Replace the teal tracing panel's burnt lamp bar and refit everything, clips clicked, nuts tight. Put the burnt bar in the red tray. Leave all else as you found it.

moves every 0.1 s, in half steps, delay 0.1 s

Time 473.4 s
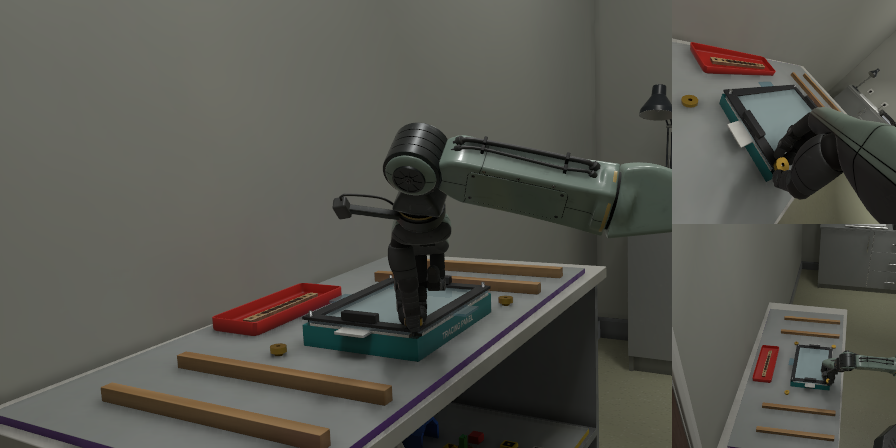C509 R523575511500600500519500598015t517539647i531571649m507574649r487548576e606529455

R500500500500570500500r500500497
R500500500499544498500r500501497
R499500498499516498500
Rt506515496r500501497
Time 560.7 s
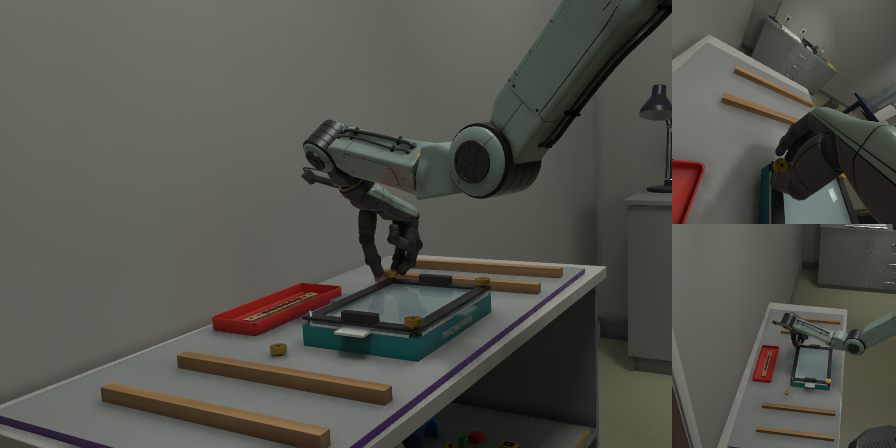C509 R520573590500600499582501557028t520533649i530580650m508580650r487550569e553523504

R499492498502424499500r500499507
R499496498500424500500r500499506
R499500498501424502500
R499504496501426502500
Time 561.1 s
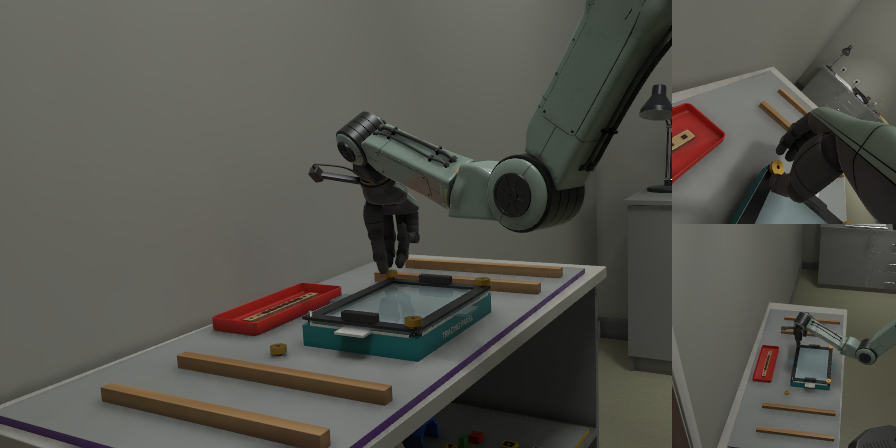C509 R521570590501600499538500593032t520531649i530581650m508582650r487548578e564533494

R499504498501430502500
R499504498501432502500
R499504498501434502500
R497502499501434502500
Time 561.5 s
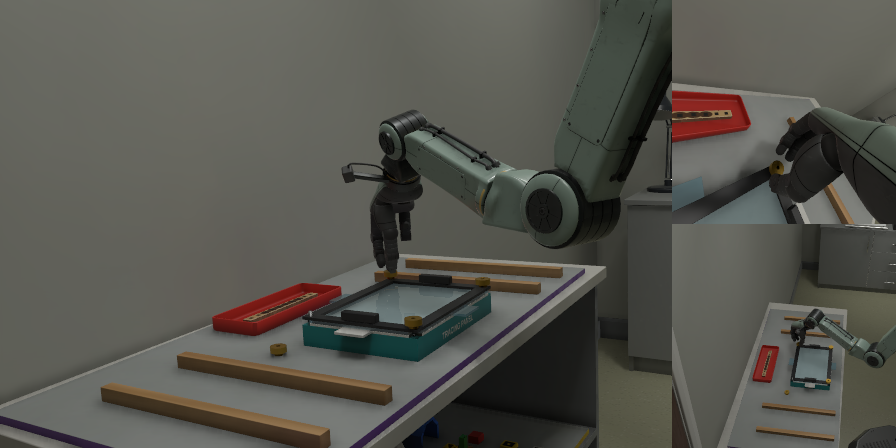C509 R521570590501600500484500599032t520531649i530581650m508582650r487548579e574537490

R497502499500434500500
R499504498498434501500
R500504500498434501500
R498502501499432503500
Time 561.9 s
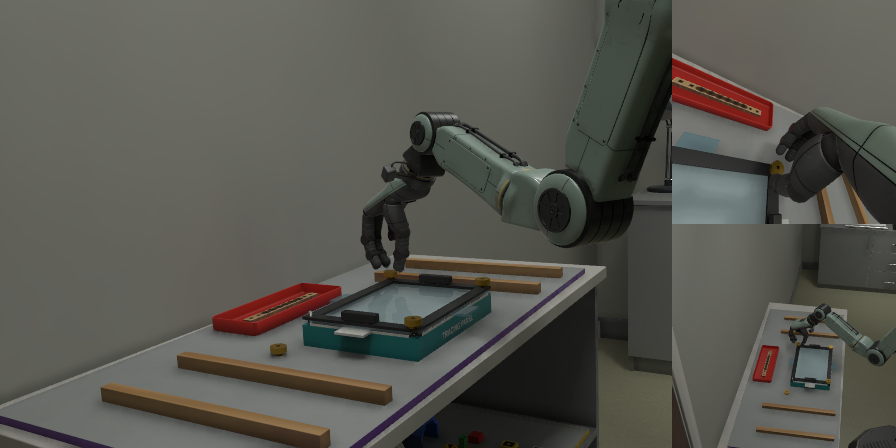C509 R521570590501600501438500578032t520531649i530581650m508582650r487548579e578537493

R497504499496430501500
R500502500498428501500
R500502500498426501500
R497502499496424501500
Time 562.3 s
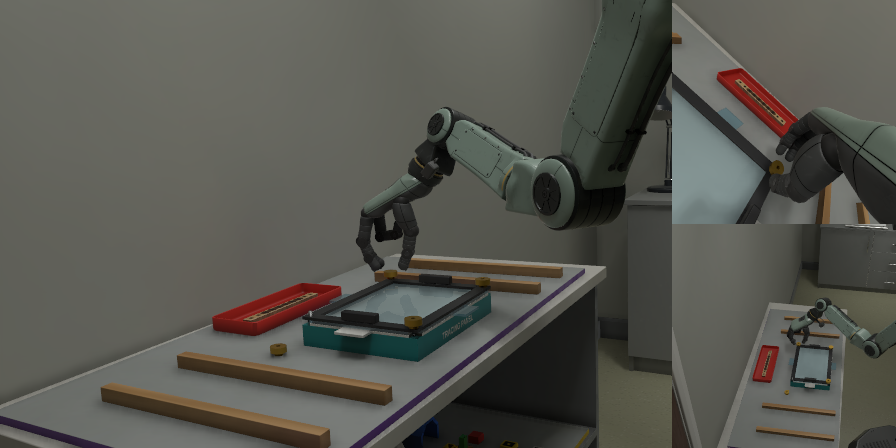C509 R521571590501600501407500536032t520531649i530581650m508582650r487548579e579532503

R497502499496422501500
R500504500498426501500
R500506500497434499500
R497510499497440499500
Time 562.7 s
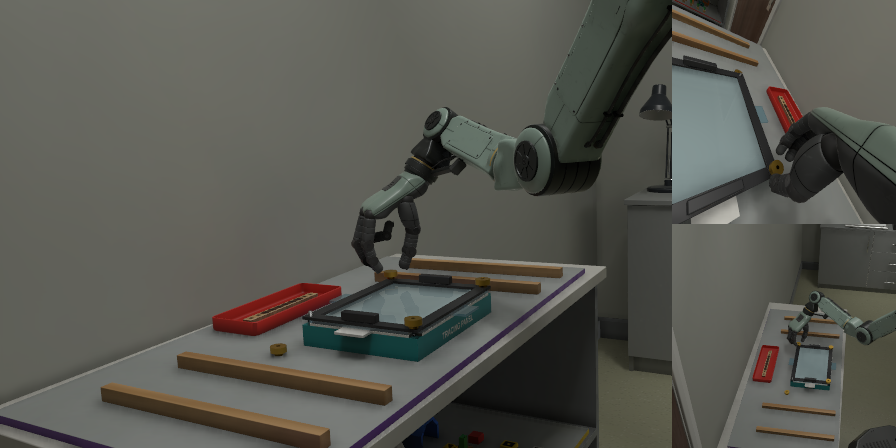C509 R521571590500600501402500479032t520531649i530581650m508582650r487548579e576522518

R497510497497448499500
R499508496500462500500
R499506498500472500500
R499506496499474498500
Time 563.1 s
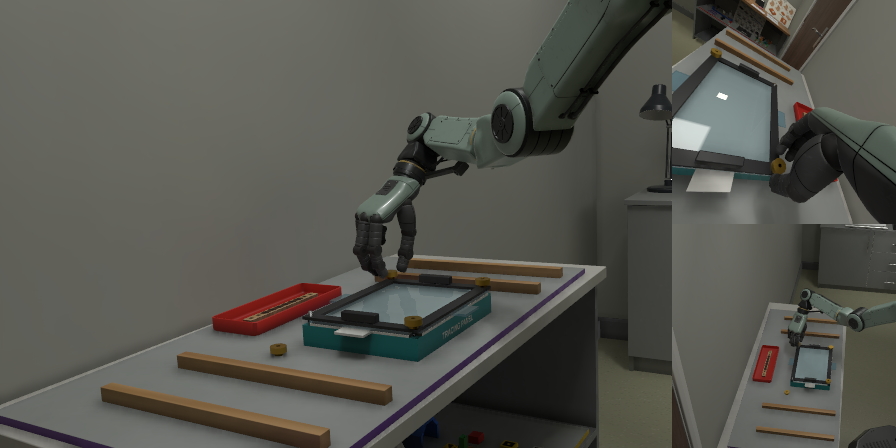C509 R521573590500600500418500443032t520531649i530581650m508582650r487548579e571509529

R497504497499474498500
R497506497500474500500
R499504496500480500500
hold
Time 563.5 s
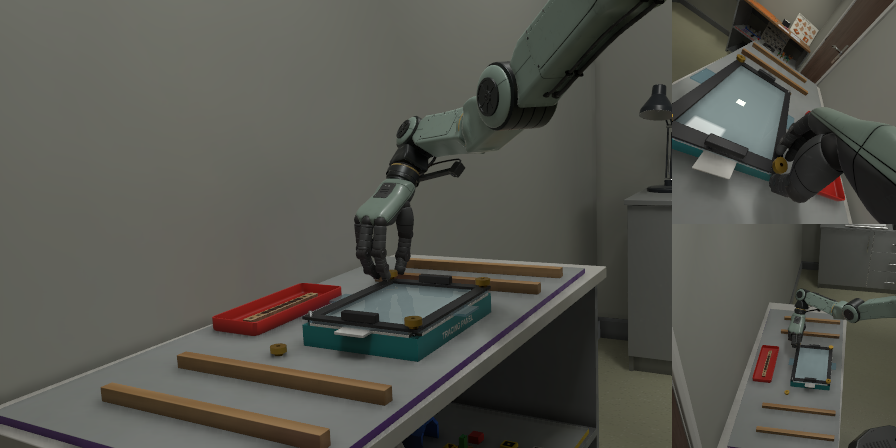C509 R521574591500600500431500428032t520531649i530581650m508582650r487548579e566498536

hold
hold
Rt500503500i500496500m500497500
R499502496500504500500t500505500i500495500m500495500
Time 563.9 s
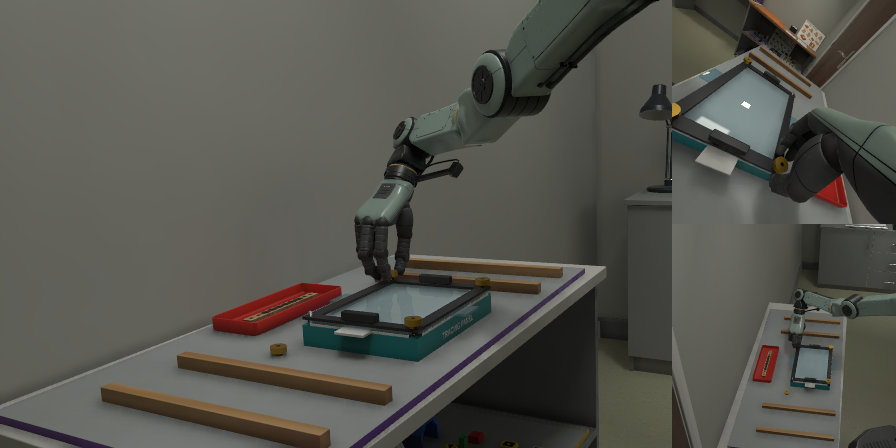C509 R521574590500600500434500425032t520531649i530581650m508582650r487548579e565495538

R499502496500506500500
R498502494502506499500t500504500i500495500m500495500
R498502494502510499500t500503500i500495500m500495500
R499502496500516500500t500503500i501500500
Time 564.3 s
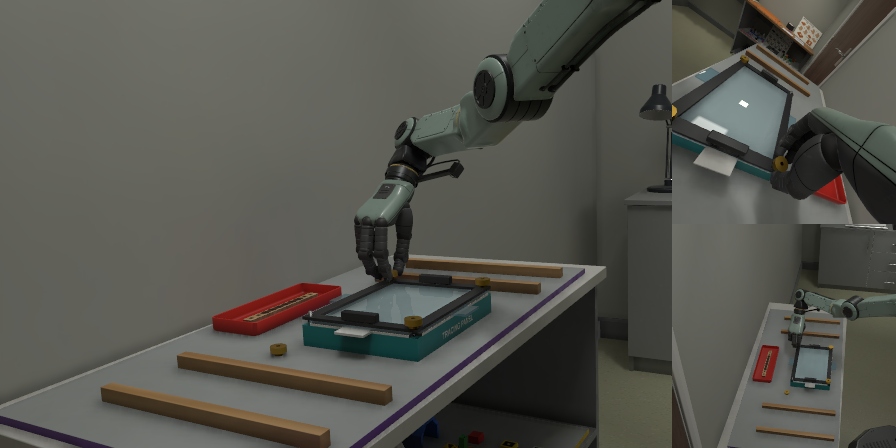C509 R521575591500600500431500428022t520536649i530576650m508576650r487548579e566498536

R501502497500528500500t500503499i500498499m500500499
R499502496500538500500t501509497i499495498m500498498r500500498
R498502494500542500500t502514496i498491497m500494497r500500496
R498502494500546500500t503516495m500493497
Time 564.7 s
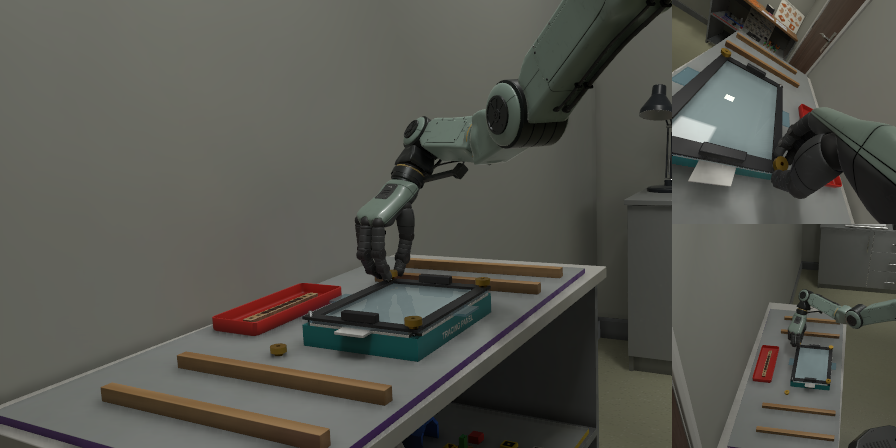C509 R521575591500600500418500443018t519537648i531575650m508574649r487548579e570508530

R499500496500554500500i499491498r500500496
R499502496500562500500r500500497
R496502495500570500500r500500497
R496502495502576499500i498491497r500501497
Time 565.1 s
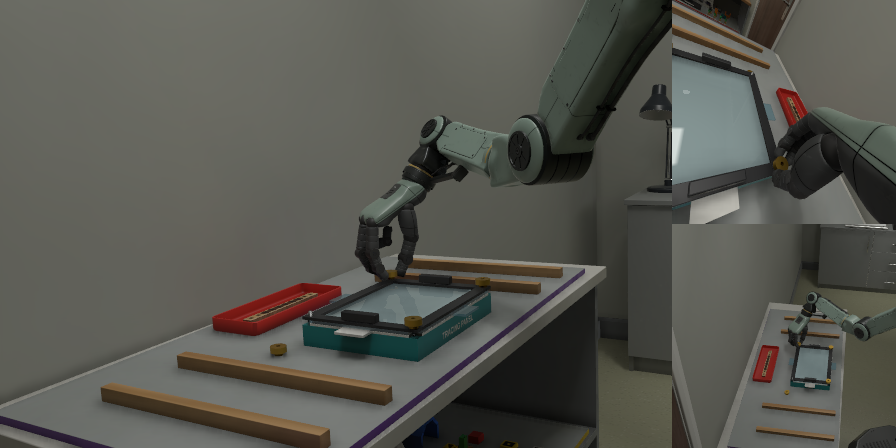C509 R521575590500600500402500480016t518538648i531574650m508573649r487548574e576521519

R496502495502576499500
R496502495502576499500t504516496r500501497
R496502495502574499500
R494500495502570499500r500501498
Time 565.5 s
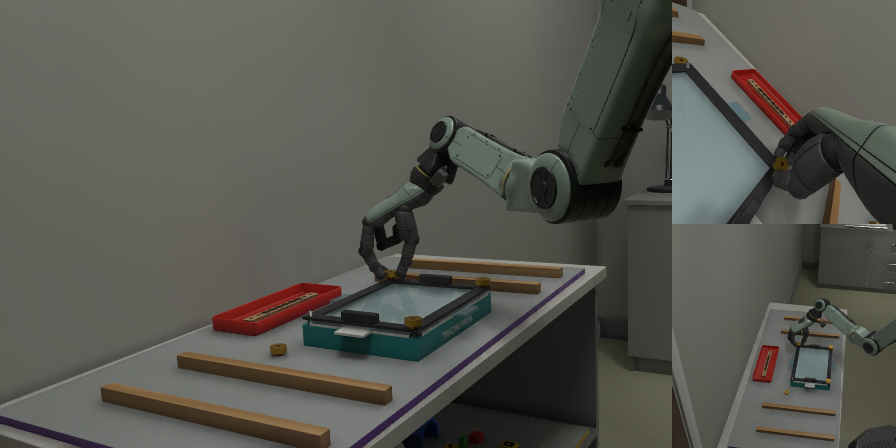C509 R521575590500600500407500537016t518538648i530574650m508573649r487549570e579533503

R494502495500566500500
R494502495500564500500t505516495m499494498r500502499
R494502495502564499500
R493502498501564497500
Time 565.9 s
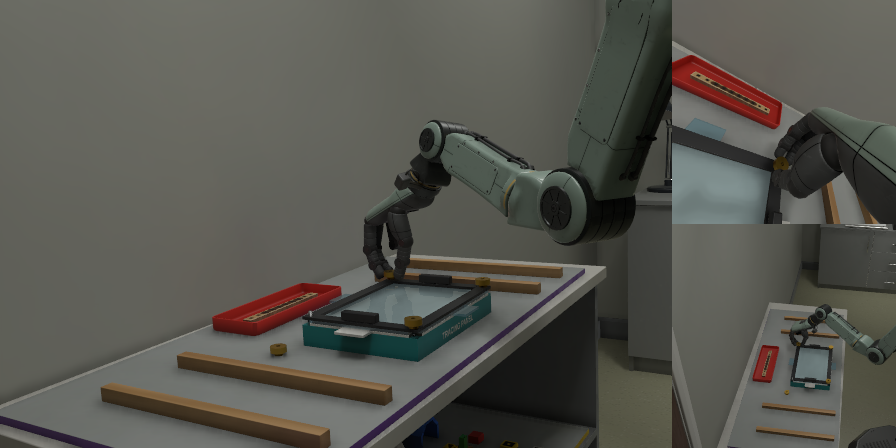C509 R521575590499600499438500578016t518538648i530574650m508573649r487551568e579537493

R493502498501562497500
R493502498501562497500
R493502498501564497500
R493502498501566497500
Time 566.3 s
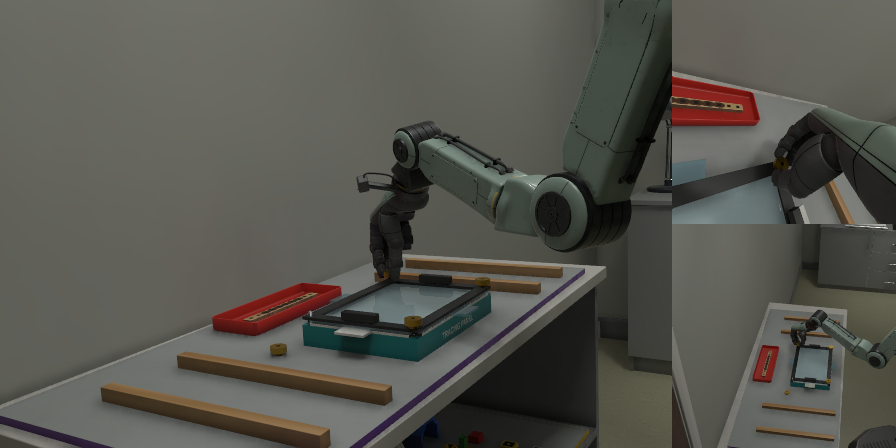C509 R521575590499600500481500598016t519538648i530574650m507572649r487552568e575538489

R493500498499568498500
R494500500499570498500
R494502500499574498500
R494502500499578498500
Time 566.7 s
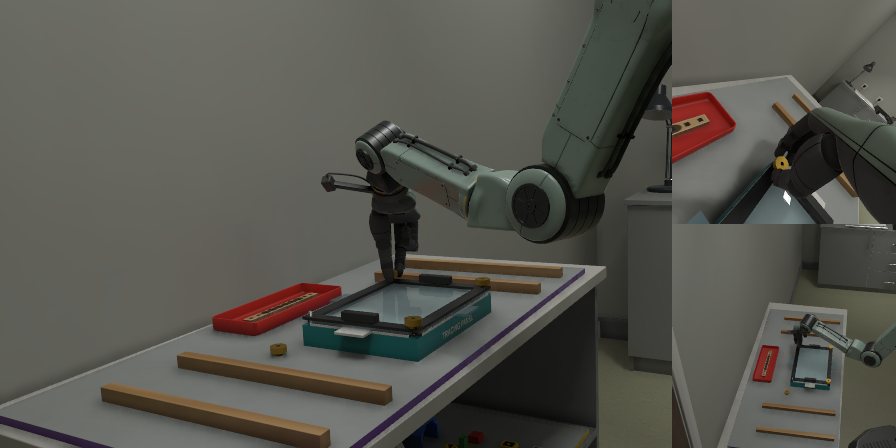C509 R521575590499600500532501595016t519538648i530574650m507572649r487552568e567534492

R494500500499580498500
R494500502499578498500
R494500502499572496500
R494500502499566498500
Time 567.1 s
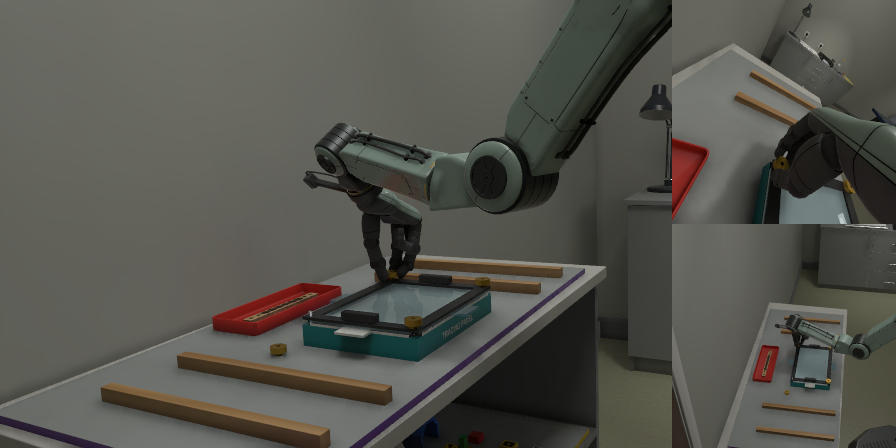C509 R521575590499600500580501560016t519538648i530574650m507572649r487552568e555525502

R496500501499552498500
R496500501497526499500
hold
R496500501500500500500
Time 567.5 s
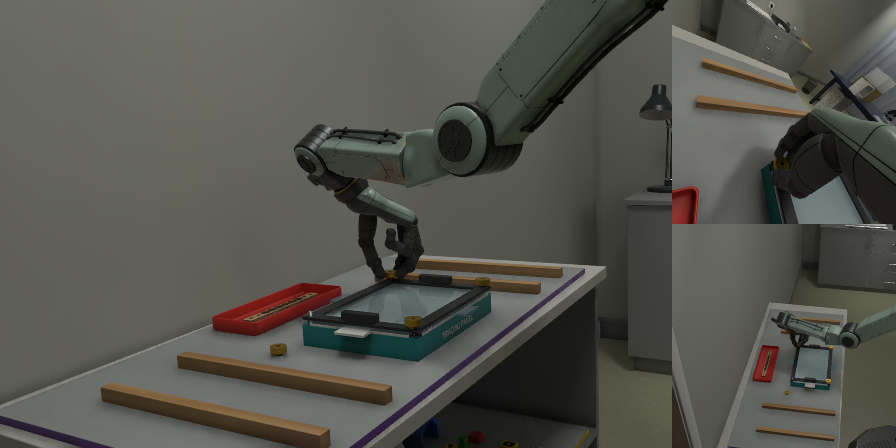C509 R521575590500600500596500527016t519538648i530574650m507572649r487552568e547514511

hold
hold
R496500501500498500500t502509498i499494498m500497499
R496500501500496500500t500501500i500499500m500499500
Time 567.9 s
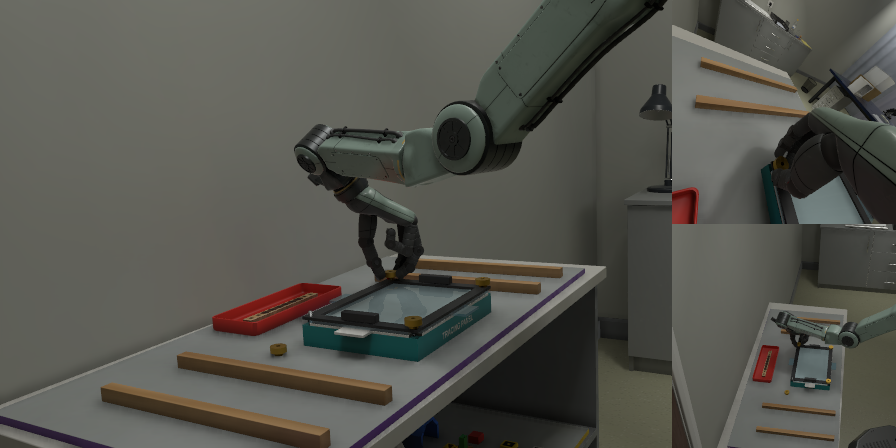C509 R521575590500600500596500527016t519538648i530574650m507573649r487552568e547514511

R496500501500494500500t500499500i500501500m500501500
R496500499500492500500
R496498499499480498500t501500500i500501500m500501500
R496496499499466498500t500499500i500501500m500501500
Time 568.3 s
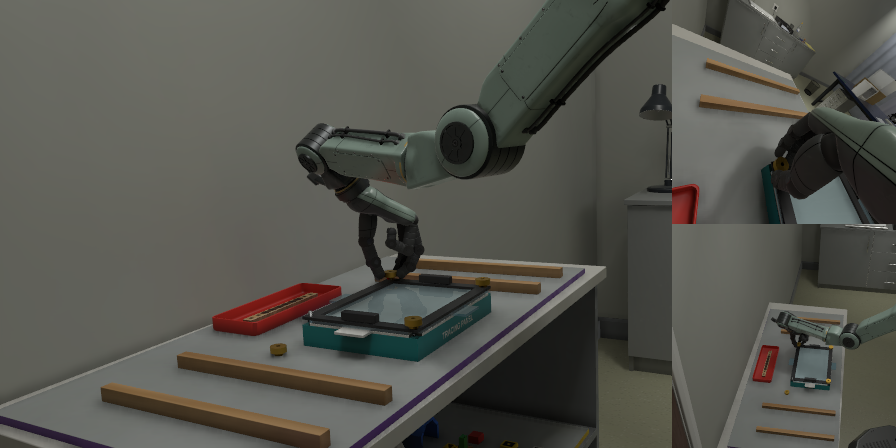C509 R521574590500600500595500532020t519536648i531576650m507574649r487552568e548515510

R497494497500452500500t500496500i500504500m500504500
R497492497500440500500t500495500i500505500m500506500r500498505
R497490499500430500500m501507500r500499506
R499490498502426499500m501503500r500499506
